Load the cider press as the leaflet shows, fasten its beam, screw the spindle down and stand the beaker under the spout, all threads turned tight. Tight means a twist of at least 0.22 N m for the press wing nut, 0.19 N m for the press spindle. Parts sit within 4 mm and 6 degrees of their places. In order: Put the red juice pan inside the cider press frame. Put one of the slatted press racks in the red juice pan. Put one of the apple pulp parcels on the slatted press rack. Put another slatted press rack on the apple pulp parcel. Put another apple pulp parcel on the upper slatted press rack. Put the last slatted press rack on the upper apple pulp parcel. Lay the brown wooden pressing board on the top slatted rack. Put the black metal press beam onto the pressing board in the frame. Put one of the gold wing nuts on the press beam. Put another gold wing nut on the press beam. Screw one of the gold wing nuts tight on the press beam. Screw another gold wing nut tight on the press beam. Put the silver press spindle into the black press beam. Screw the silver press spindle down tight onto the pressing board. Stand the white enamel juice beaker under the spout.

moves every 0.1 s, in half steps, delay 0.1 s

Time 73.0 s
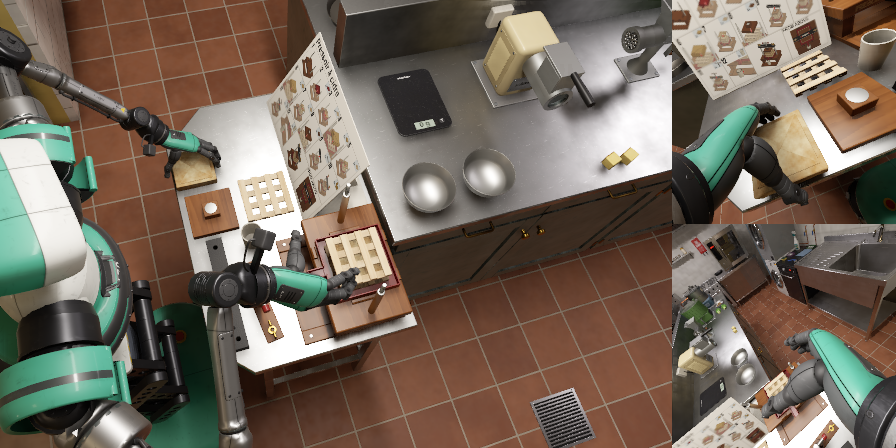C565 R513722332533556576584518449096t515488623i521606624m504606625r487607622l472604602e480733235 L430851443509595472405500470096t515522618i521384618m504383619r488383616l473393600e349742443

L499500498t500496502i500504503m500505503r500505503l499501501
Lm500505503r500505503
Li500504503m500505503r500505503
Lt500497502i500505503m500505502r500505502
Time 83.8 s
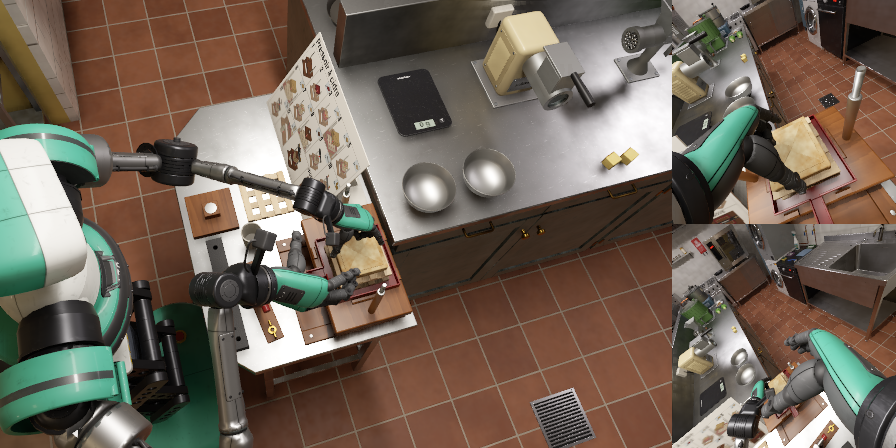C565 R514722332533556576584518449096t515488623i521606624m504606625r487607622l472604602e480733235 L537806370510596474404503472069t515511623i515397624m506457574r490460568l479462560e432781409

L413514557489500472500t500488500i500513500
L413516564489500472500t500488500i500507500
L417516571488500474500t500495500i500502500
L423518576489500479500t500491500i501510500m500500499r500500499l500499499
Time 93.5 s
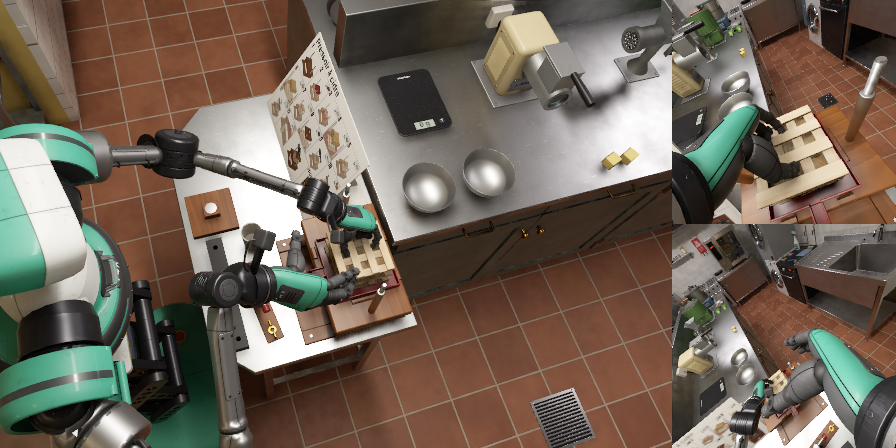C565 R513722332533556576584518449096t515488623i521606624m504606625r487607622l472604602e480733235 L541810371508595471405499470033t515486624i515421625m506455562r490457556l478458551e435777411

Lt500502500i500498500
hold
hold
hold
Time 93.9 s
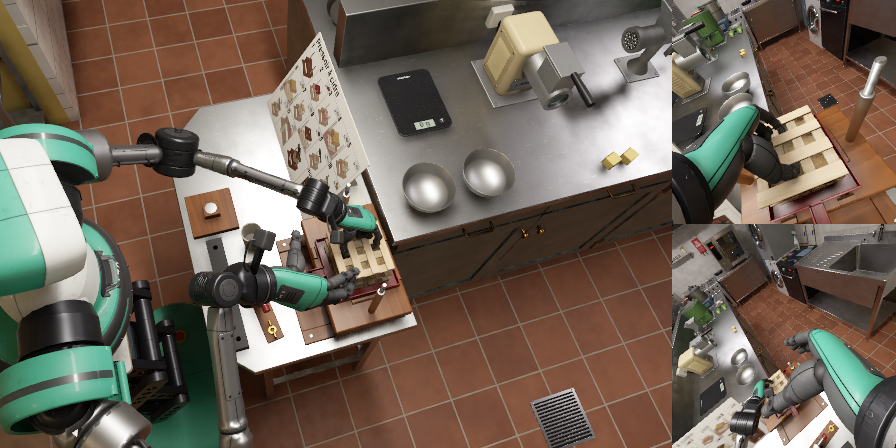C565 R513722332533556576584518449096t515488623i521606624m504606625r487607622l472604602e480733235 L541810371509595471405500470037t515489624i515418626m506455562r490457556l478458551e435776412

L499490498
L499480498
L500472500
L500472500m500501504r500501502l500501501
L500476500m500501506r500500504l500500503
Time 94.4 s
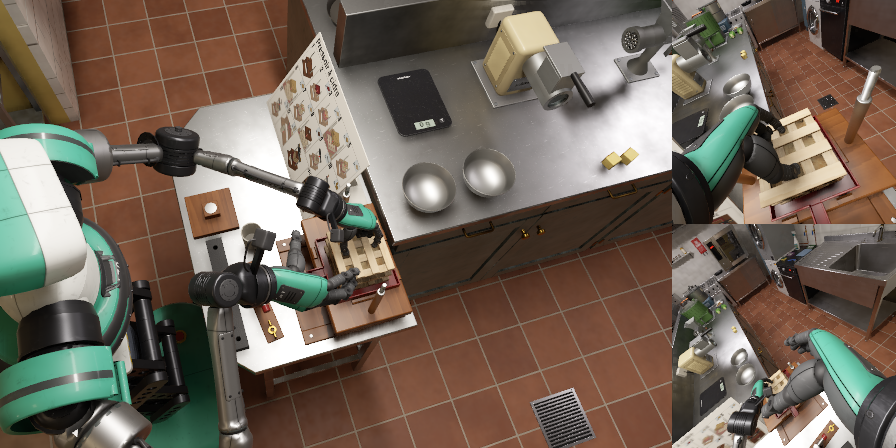C565 R513722332533556576584518449096t515488623i521606624m504606625r487607622l472604602e480733235 L541807371509595471405500470037t515489624i515418626m506455562r490457556l478458551e435775412

L500480500r500501504l500501503
L500486500t500499500m500500506r500503504l501503504
Lm500500506r500503504l501502505
Lr500502504
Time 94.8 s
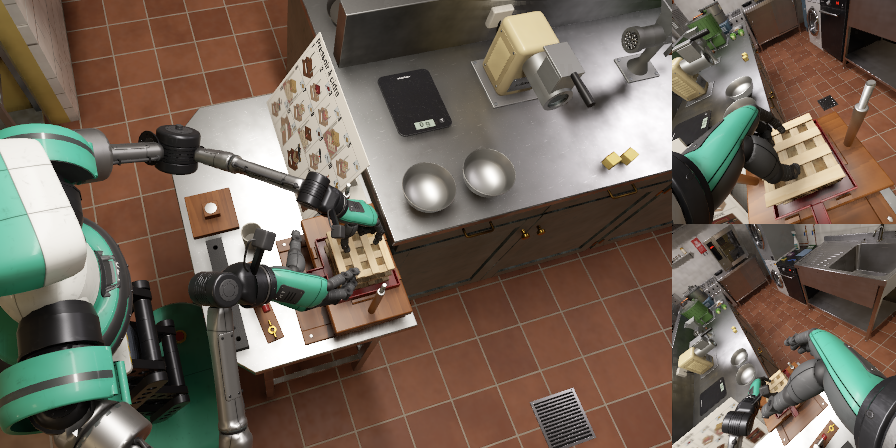C565 R513722332533556576584518449096t515488623i521606624m504606625r487607622l472604602e480733235 L541803371509595471405500470037t515489624i515418626m506456569r490458560l478460555e436774412

Lr500500502
Lm500500501r500500502l500500502
Lt500501500i500499500m500501502
Lt500506501i502493501m499500512
Lt500514501i505487501m499491532
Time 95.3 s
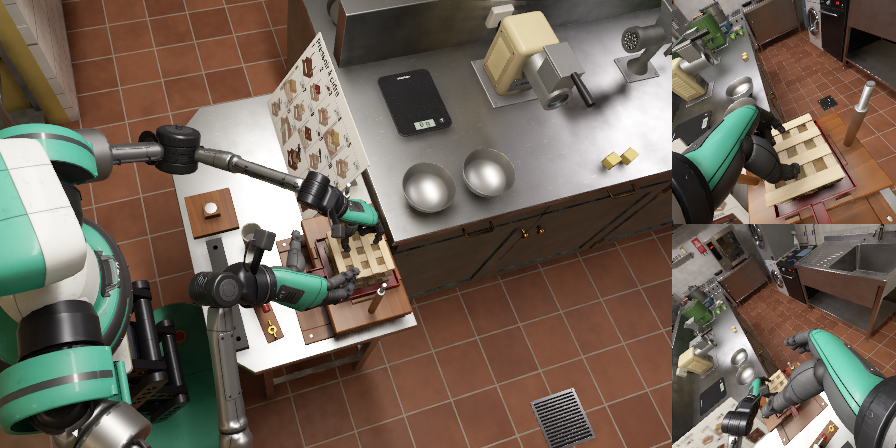C565 R513722332533556576584518449096t515488623i521606624m504606625r487607622l472604602e480733235 L541803371509595471405500470036t515488624i515418626m506456574r490460565l478461559e436774412

Lt500520499i505480499m499462547r500500501
Lt500518498i506486499m501440538
Li502492499m501447519r500499501
Li503496499m501473502
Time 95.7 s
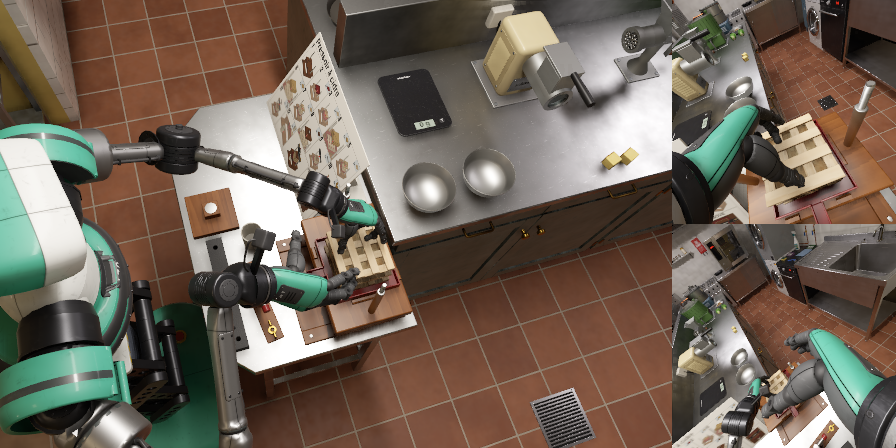C565 R513722332533556576584518449096t515488623i521606624m504606625r487607622l472604602e480733235 L541803371509595471405500470081t515508624i521399625m505424623r490460566l478461560e436774412

Li502497499m500490499
hold
hold
Lm500499500
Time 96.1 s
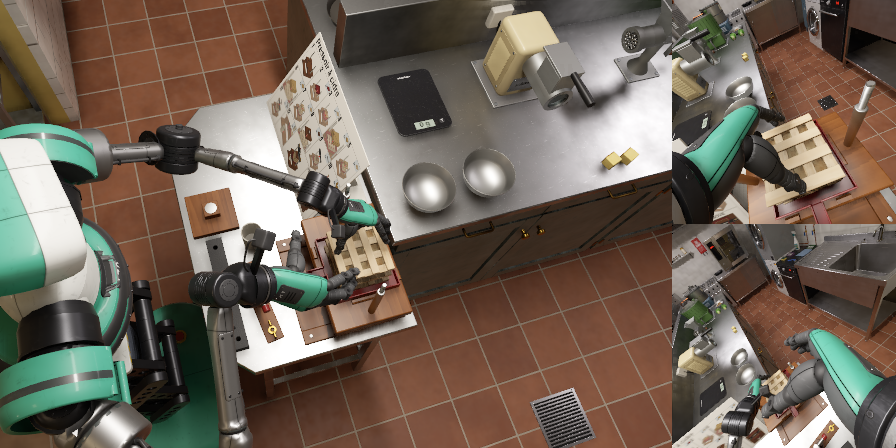C565 R513722332533556576584518449096t515488623i521606624m504606625r487607622l472604602e480733235 L541803371509595471405500470096t515512623i524395624m506394625r490460566l478461560e436774412

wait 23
L483500504499500496500
L462500508497500492500t500492501i500503501m500503500
L436502515496500486500t500487501i500509501m500509500
L418502520494500480500t500484501i500512501m500513500
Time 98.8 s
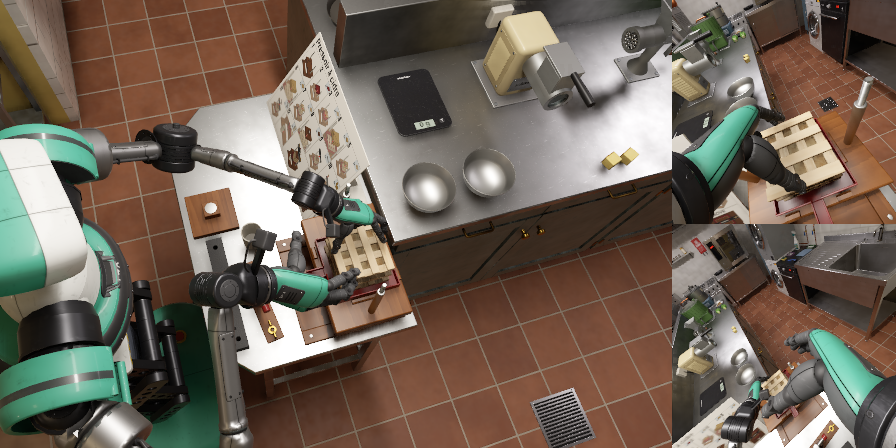C565 R514722332533556576584518449096t515488623i521606624m504606625r487607622l472604602e480733235 L538803371512595471405502470096t515511623i524395625m506394625r490460566l478461560e433776415

L401506524494500476500t500486500i500510499m500513500e387532569
L393510527493500474500t500493500i500509499m500512500e372522567
L390514529493500474500t500493500i500511500m500511500e363510561
L389518532494500476500t500494500i500502500m500502500l501500499e360496553
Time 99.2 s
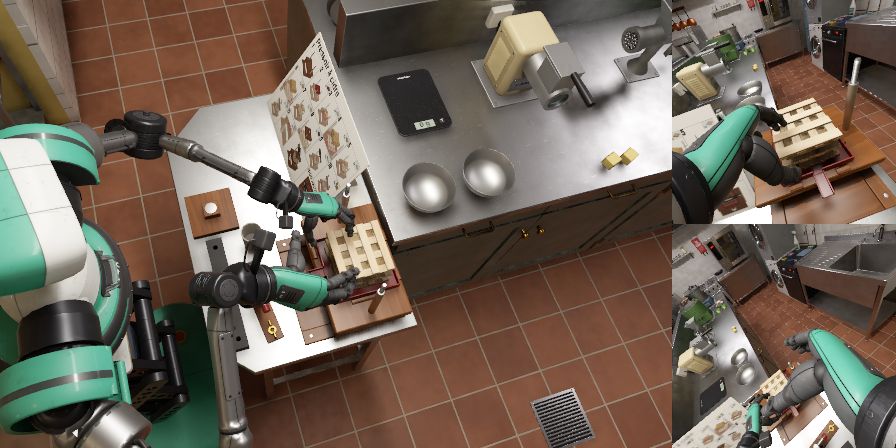C565 R513722332533556576584518450096t515488623i521606624m504606625r487607622l472604602e480733235 L520804376527590467406516469069t515493624i524409625m506410625r490460566l478461560e412782428

L393522534495500482500t500486500i500504501m500503500r500500498l501500498
L397526536497500488500t500500501i500501500m501500500r500501500l501500500
L402530540t500495500i500506500m500505500r500500499l500500499
L404536543501502502500t500505500i500503500m500503500r500500501l500500501
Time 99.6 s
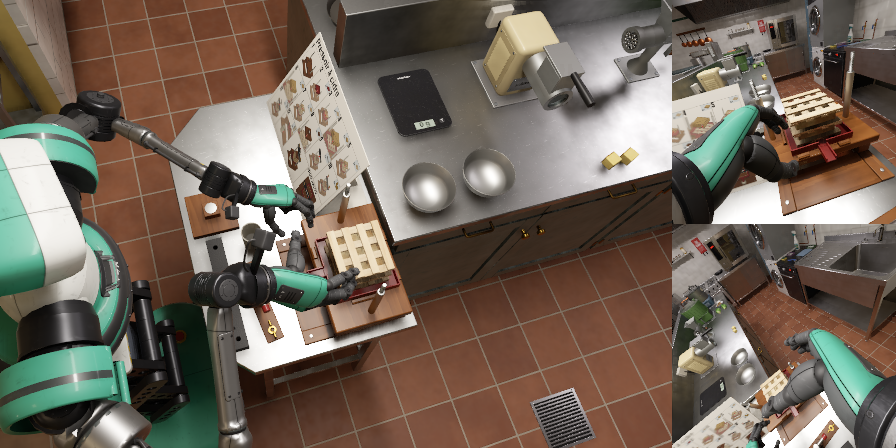C565 R513722332533556576584518449096t515488623i521606624m504606625r487607622l472604602e480733235 L499807383539585464410528467054t515484624i524415626m506415625r490460565l479461559e385779437

L408540546504502509500i500501500
L411542546507500515500
L416546547508500519500
L418548546510500522500
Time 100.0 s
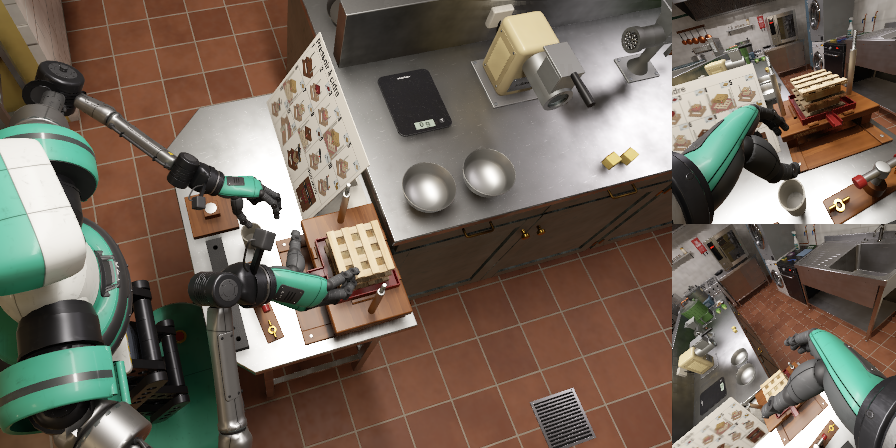C565 R513722332533556576584518449096t515488623i521606624m504606625r487607622l472604602e480733235 L479815392536587466409525468055t515488624i524418626m506418625r490460566l479461560e368764444

L420552550511500524500
L421554547511500524500
L423554547508500523500
L429552544508500523500
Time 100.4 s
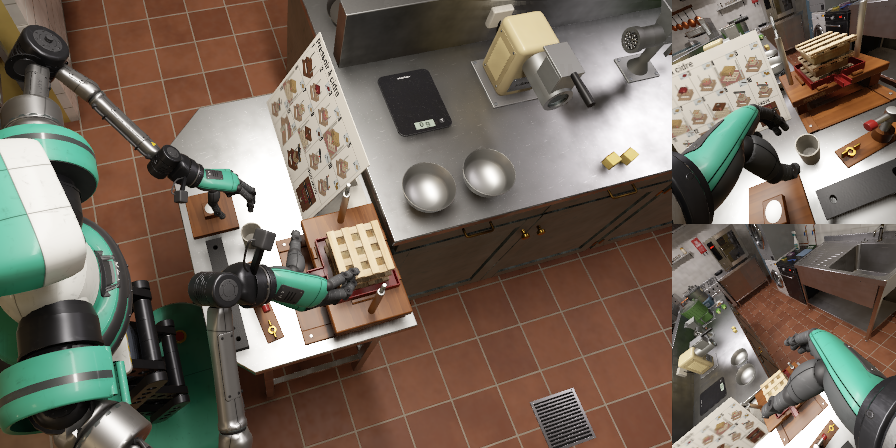C565 R513722332533556576584518449096t515488623i521606624m504606625r487607622l472604602e480733235 L462825401522594472406513469056t515488624i524418626m506418625r490460566l479461560e366744449

L437546539508500519500
L447540532507500515500
L460530523505500511500
L474522515
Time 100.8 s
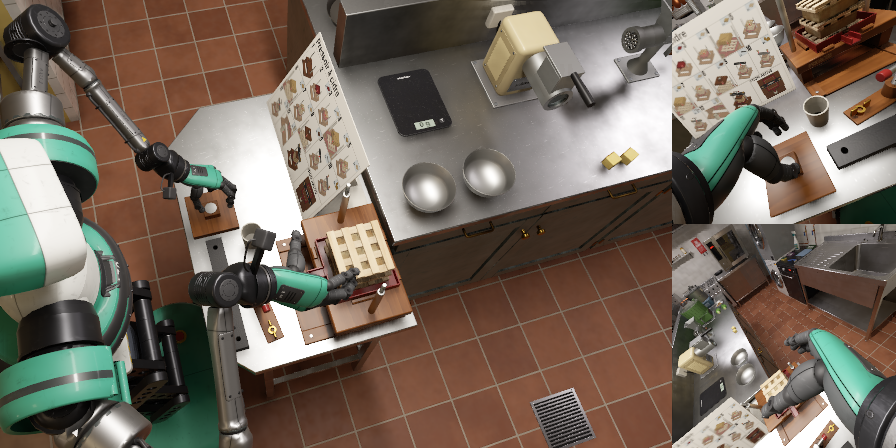C565 R513722332533556576584518449096t515488623i521606624m504606625r487607622l472604602e480733235 L449835409510597477405502470056t515488624i524418626m506418625r490460566l479461560e369733451

L487510506502500503500
L495504503
hold
hold
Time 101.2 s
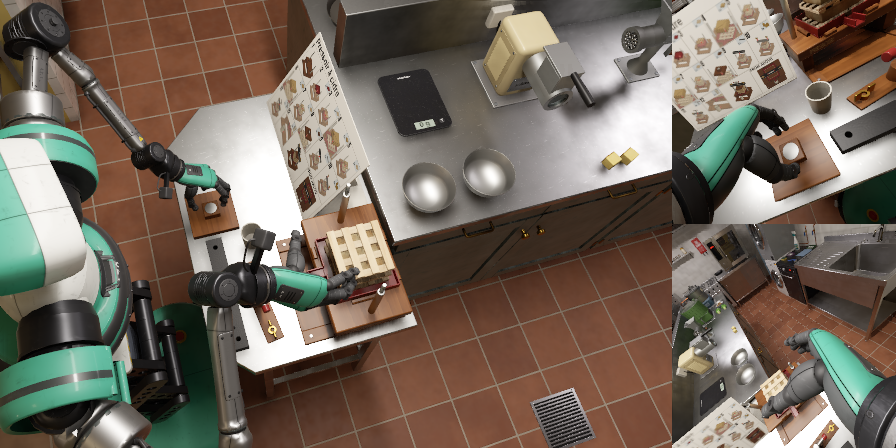C565 R513722332533556576584518449096t515488623i521606624m504606625r487607622l472604602e480733235 L445838411507597479405500470056t515488624i524418626m506418625r490460566l479461560e370732451

hold
L501508502
L499518503
L499526503
L499528503
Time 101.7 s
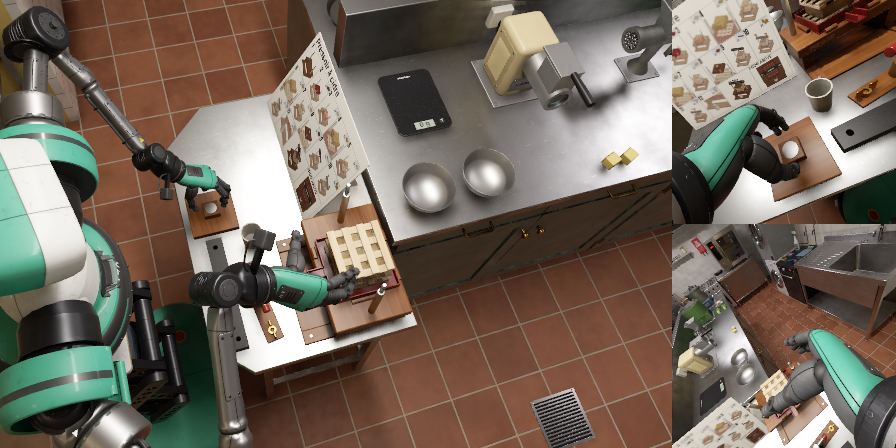C565 R513722332533556576584518449096t515488623i521606624m504606625r487607622l472604602e480733235 L445841412506597479405500470056t515488624i524418626m506418625r490460566l479461560e369734450

L499526503
L498522501
L500516500
L500510500
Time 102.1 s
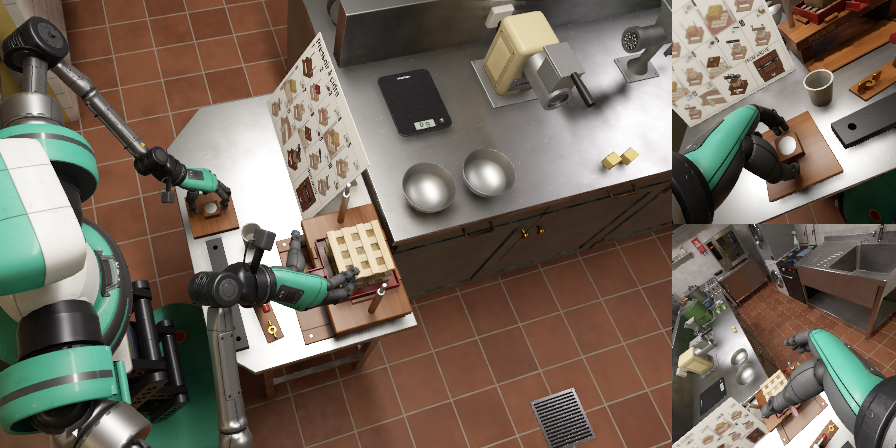C565 R513722332533556576584518449096t515488623i521606624m504606625r487607622l472604602e480733235 L445846412506597479405500470056t515488624i524418626m506418625r490460566l479461560e366741450

hold
L500502500
Lt500497500i500502500m500503500
Lt500495500i500505500m500505500
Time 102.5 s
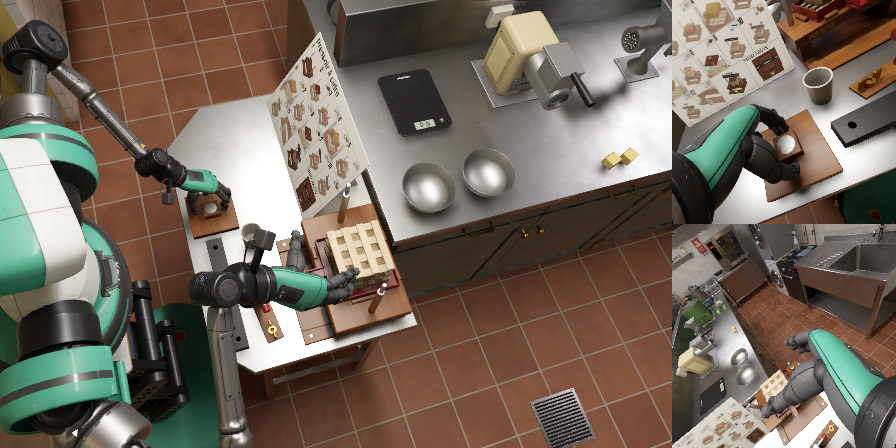C565 R513722332533556576584518449096t515488623i521606624m504606625r487607622l472604602e480733235 L445847412506597479405500470056t515488624i524418626m506418625r490460566l479461560e365743449

hold
Lt500496500i500505500m500505500
Lt500496500i500505500m500505500
Lt500496500i500505500m500505500
